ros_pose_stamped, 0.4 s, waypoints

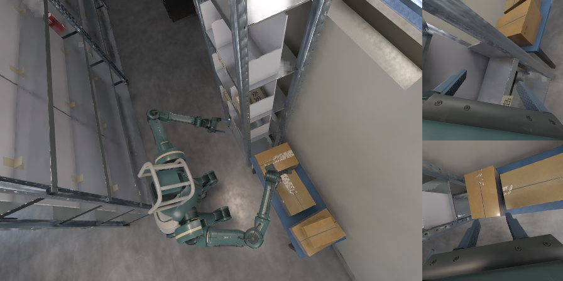R 596 -77 361, 29 24 -93, 5 -97 -24, 56. L 456 362 296, 81 -36 -45, -51 -8 -85, 110. Base. Camera 353 -292 1619, -2 41 -91, 92 -35 -19
right_pose: {position: {x: 0.5962, y: -0.0769, z: 0.3612}, orientation: {x: -0.981, y: -0.008, z: -0.148, w: 0.122}}
right_gripper: {position: 0.0560}
left_pose: {position: {x: 0.4565, y: 0.3615, z: 0.2962}, orientation: {x: -0.563, y: 0.640, z: -0.474, w: 0.219}}
left_gripper: {position: 0.1098}
base: {forward: 0.0000, left: 0.0000, turn_left: 0.000}

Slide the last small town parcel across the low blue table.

right_pose: {position: {x: 0.6314, y: -0.0673, z: 0.3293}, orientation: {x: -0.977, y: -0.010, z: -0.166, w: 0.132}}
left_pose: {position: {x: 0.4514, y: 0.2292, z: 0.2354}, orientation: {x: -0.560, y: 0.654, z: -0.476, w: 0.178}}
